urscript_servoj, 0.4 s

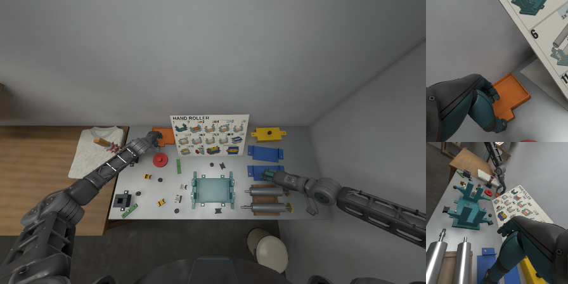R joints 16 91 -69 127 70 -13 -24, 281 -295 1003, 1 0 -100, 53 85 0, 96, tips 15 -12 123, 21 106 124, 4 106 125, -13 107 122. L joints 28 46 -61 73 27 -28 45, 549 344 862, 0 -1 -100, -100 3 0, 46, tips 15 -16 124, 21 -77 126, 4 -77 125, -12 -78 122. Torso joints 584. Base. Head 0 69. Camera 216 0 1722, 36 0 -93, 0 -100 0
servoj([0.2739, 1.5943, -1.2000, 2.2220, 1.2266, -0.2290, -0.4196]) # right
rq_move(0) # right
set_thumb([0.015, -0.012, 0.123]) # right
set_index([0.021, 0.106, 0.124]) # right
set_middle([0.004, 0.106, 0.125]) # right
set_ring([-0.013, 0.107, 0.122]) # right
servoj([0.4812, 0.8084, -1.0642, 1.2683, 0.4650, -0.4848, 0.7877]) # left
rq_move(134) # left
set_thumb([0.015, -0.016, 0.124]) # left
set_index([0.021, -0.077, 0.126]) # left
set_middle([0.004, -0.077, 0.125]) # left
set_ring([-0.012, -0.078, 0.122]) # left
set_torso([0.584])
set_base([0.000, 0.000, 0.0000])
set_head([0.0008, 1.2015])

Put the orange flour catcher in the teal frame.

servoj([0.4794, 0.8087, -1.0635, 1.2673, 0.4630, -0.4833, 0.7886]) # left
rq_move(205) # left
set_thumb([0.016, -0.031, 0.122]) # left
set_index([0.021, -0.067, 0.124]) # left
set_middle([0.004, -0.071, 0.125]) # left
set_ring([-0.012, -0.074, 0.122]) # left
set_base([0.000, 0.000, -0.0004])
